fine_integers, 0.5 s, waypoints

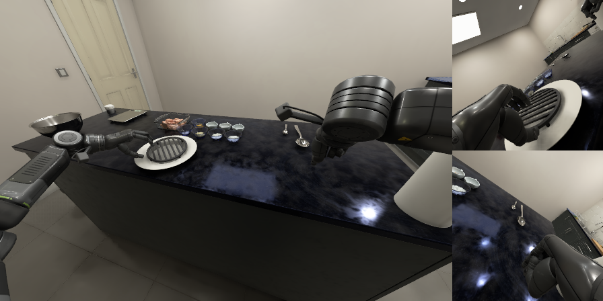R 530 -95 1030, 9 -2 -100, 97 -25 9, 0, tips 21 44 80, 17 48 125, 6 43 75, -10 40 66, -22 39 60. L 548 520 959, 47 -34 -82, -66 48 -58, 49, tips 15 -15 124, 21 -79 126, 4 -79 125, -12 -79 122, -28 -82 109. Camera 155 30 1297, 78 27 -56, 30 -95 -4
52954,-9488,103003,24262,18842,873,0,2133,4434,8039,1743,4832,12473,603,4335,7475,-1009,4024,6599,-2233,3907,5954,54845,52007,95905,-12529,24549,-7811,4872,1524,-1520,12430,2081,-7881,12557,393,-7903,12520,-1240,-7942,12175,-2759,-8172,10926

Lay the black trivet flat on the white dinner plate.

52924,-9459,103018,24175,18964,849,0,2176,4501,8066,1737,4869,12496,593,4328,7540,-991,4018,6677,-2231,3908,5946,51546,54450,101684,-12538,24569,-7803,6625,1518,-658,12436,2085,-8694,12564,389,-8711,12526,-1243,-8750,12181,-2770,-8905,10889
